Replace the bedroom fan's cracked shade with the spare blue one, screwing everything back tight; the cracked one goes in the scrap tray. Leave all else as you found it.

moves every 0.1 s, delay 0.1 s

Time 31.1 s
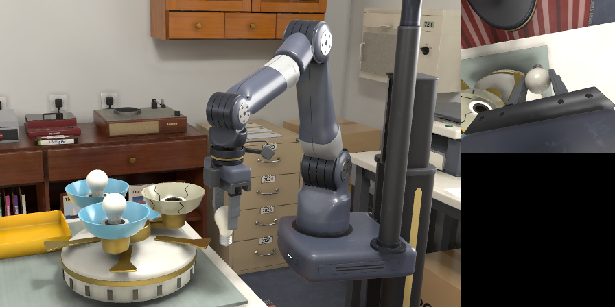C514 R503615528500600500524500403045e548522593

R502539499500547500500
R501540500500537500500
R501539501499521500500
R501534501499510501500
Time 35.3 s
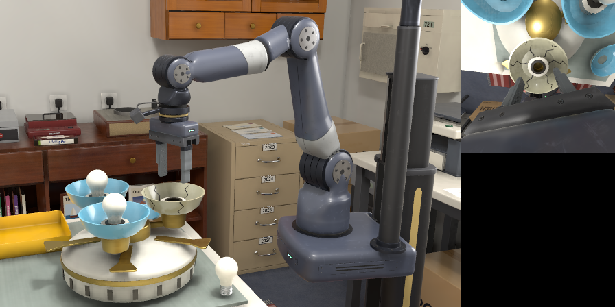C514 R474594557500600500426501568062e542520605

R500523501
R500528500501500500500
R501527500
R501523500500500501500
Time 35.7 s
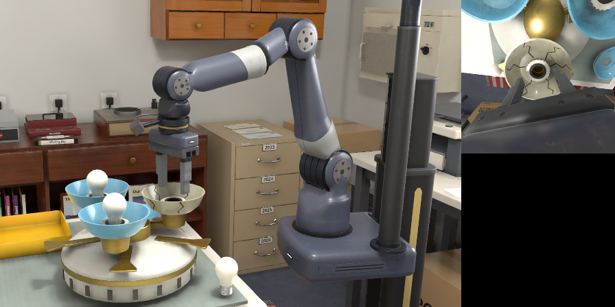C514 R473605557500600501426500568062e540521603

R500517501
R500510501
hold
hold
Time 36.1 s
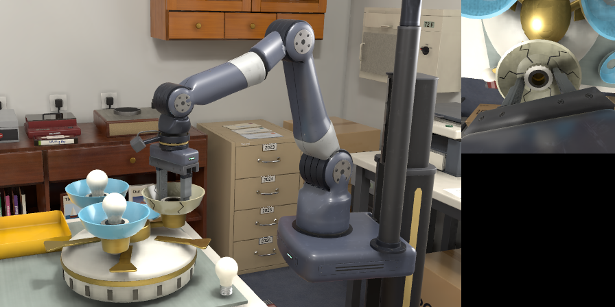C514 R473610557500600501426499568062e539522603

R501500501500500500484
hold
hold
hold
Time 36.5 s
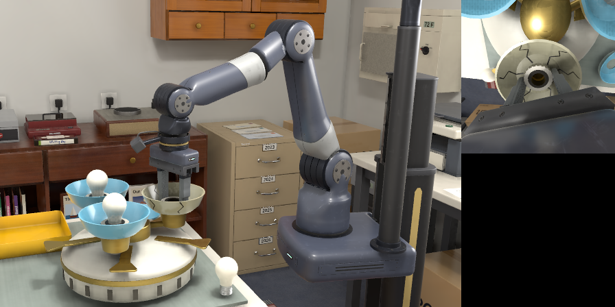C514 R473610557500600501426499568054e539522603

hold
hold
R501500500499477500490
R501500500500454500500
R501500500500445499500
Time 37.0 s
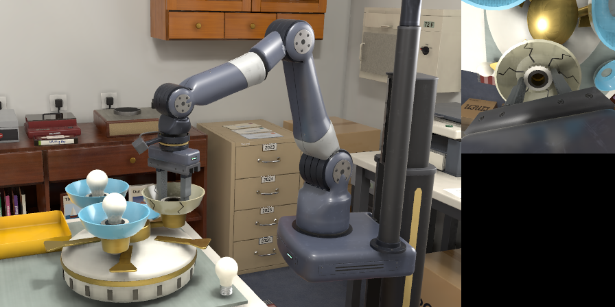C514 R473610557499600501405499530053e539521603

R501500500500444499500
R501500500500444499500
R501500500500444499500
R501500500500443499500
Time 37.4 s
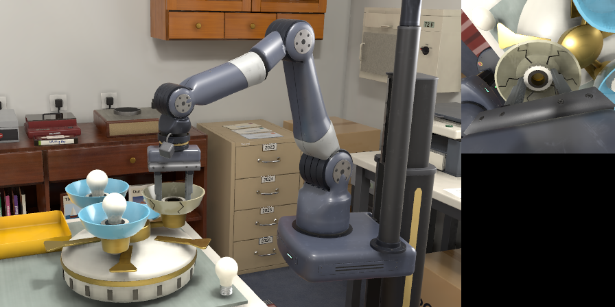C514 R473610557499600500409499460053e539521603

R501500500500443499500
R501500500501443499500
R501500500501443499500
R501500500501444499500
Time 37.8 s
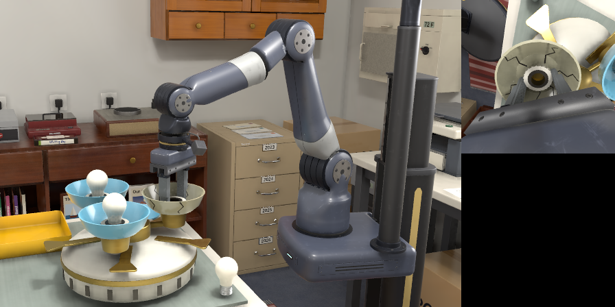C514 R473610557499600499479499402053e539521603

R501500500501444499500
R501500500501443500500
R501500501501443500500
R501500501501444500500
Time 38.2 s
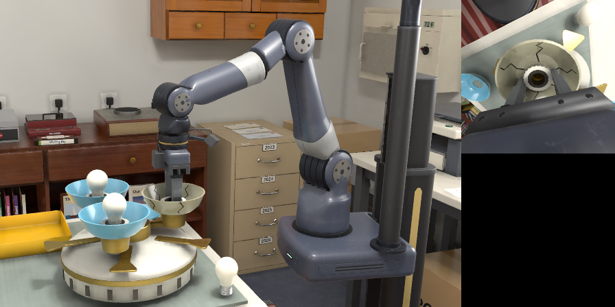C514 R473609557500600499559499419053e539521603

R501500501501445500500
R501500501501444501500
R501500501501444501500
R501500501501444501500
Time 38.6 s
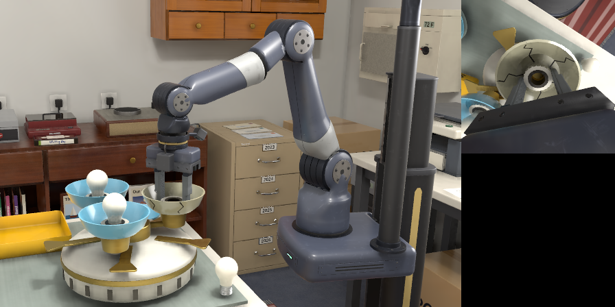C514 R473609557501600500598499479053e539522603

R501500501501444501500
R501500501500444501500
R501500501500445501500
R501500501500444500500
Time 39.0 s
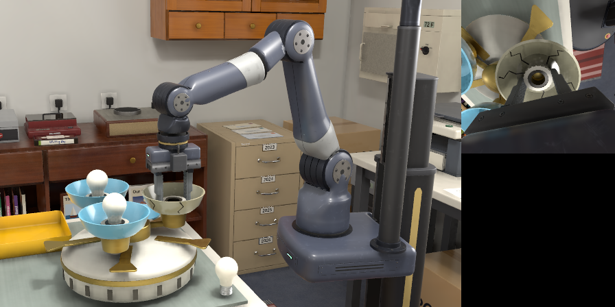C514 R473609557500600501581499558053e539522603

R501500501500444500500
R501500500499443500500
R501500500500443500500
R501500500500444500500
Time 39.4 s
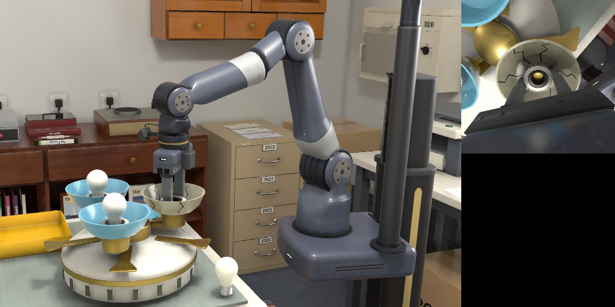C514 R473609557500600501510499599053e539521603

R501500500500448500510
R501500500500468500500
R500500501500488500500
hold
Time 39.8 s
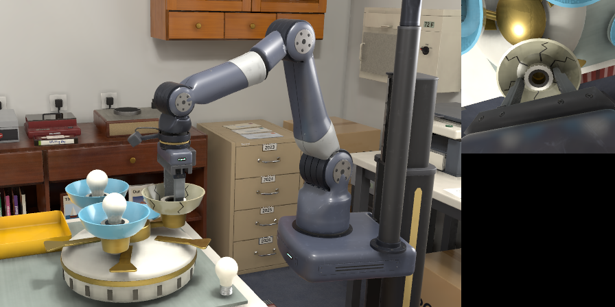C514 R473609557499600501461499592063e539521603

R500501501500504500500
R501501501500524500500
R501501501499544500500
R500500501499554500500
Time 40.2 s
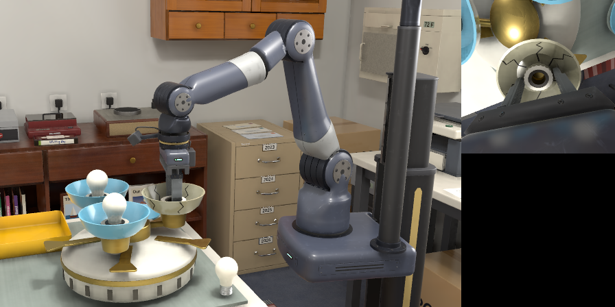C514 R474609557500600500494500600063e539521603

R500500501500555500500
R500501501500556500500
R501501501500556500500
R501501501500556500500
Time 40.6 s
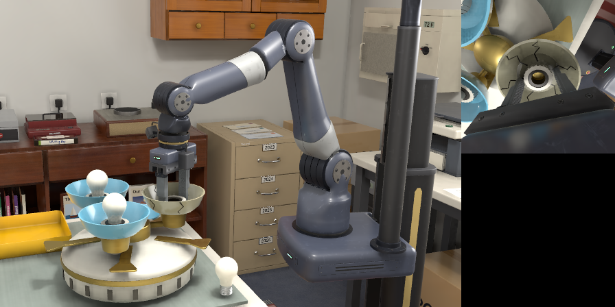C514 R473609557500600500570500572063e539521603

R501501501500556500500
R500500501500557500500
R500500501500556500500
R500501501500555501500
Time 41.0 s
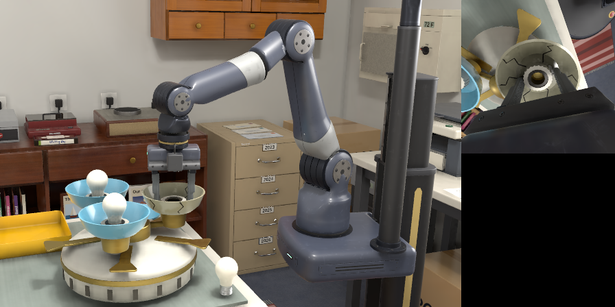C514 R473609557500600501599500486063e539522603

R501501501500556501500
R501500501499556500500
R501500501499556500500
R500501501500556500500
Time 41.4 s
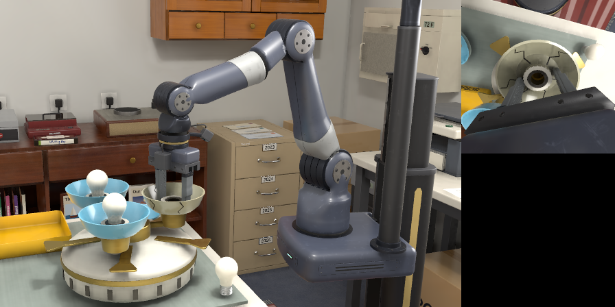C514 R474609557500600500556500417063e539521603

R500501501500556500500
R500501501500556500500
R501500501500556500500
R501501501500556501500
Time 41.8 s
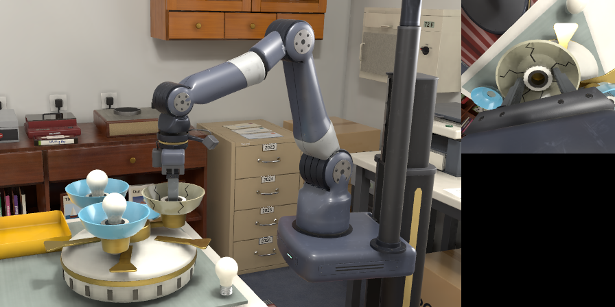C514 R473609557500600501486501401063e539522603

R501501501499556501500
R500500501499556500500
R500500501500556500500
R500501500500556500500
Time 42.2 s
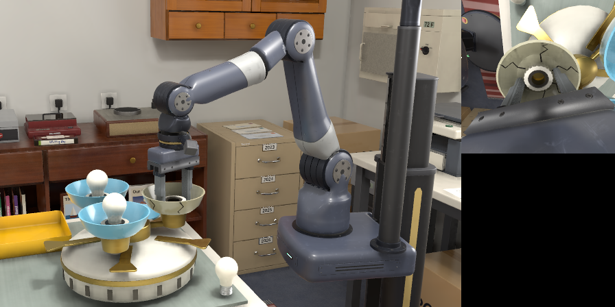C514 R473609557500600500417500444063e539521603

R501501500500555500500
R501501501500556500500
R501501501500557501500
R500500501500556501500
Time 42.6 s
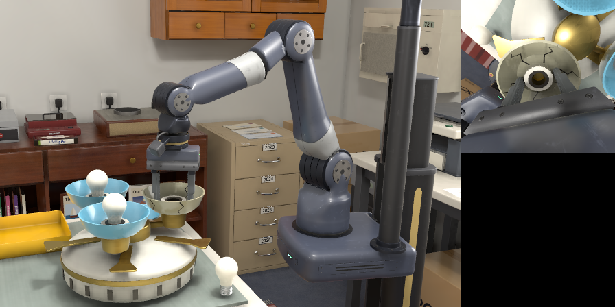C514 R474609557500600501406500534063e539521603

R500500501499551500500
R500501501499532500500
R501501501500512500500
hold
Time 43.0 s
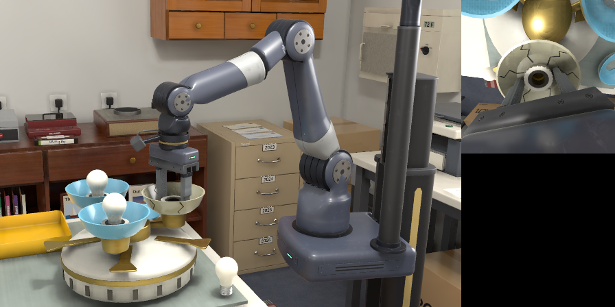C514 R474609557500600500427500568063e539521603

R500500501500500500484
hold
hold
hold
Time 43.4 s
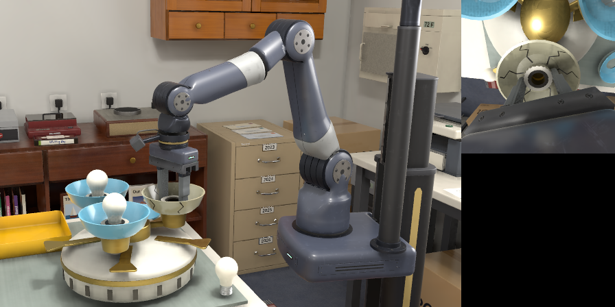C514 R473609557500600500427500568053e539521603

hold
hold
R501501501500500500490
hold
R502502501
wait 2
R502502501500476500500
R502501501500453500500
R502501501500445500500
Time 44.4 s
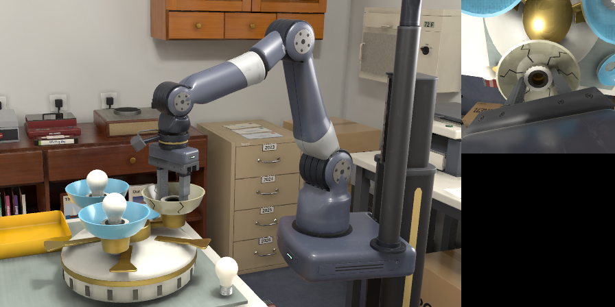C514 R473609557500600500413500549053e539521603

R502501501500444500500
R502501501500443500500
R502501501500443500500
R502501501500444500500
